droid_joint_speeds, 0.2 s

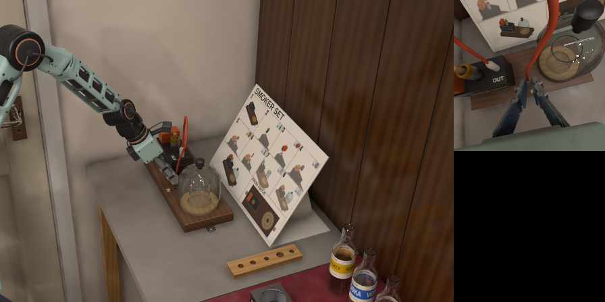R joints -31 35 -11 107 -28 11 49, 611 183 80, 51 0 -86, 2 -100 0, 14. Torso joints 324. Base. Camera 107 -1345 1261, 33 76 -56, 92 -38 3

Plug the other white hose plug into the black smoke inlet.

[-0.10, 0.01, -0.10, 0.03, -0.03, -0.05, 0.04, 0.94, 0.000, 0.000, 0.000, 0.00]
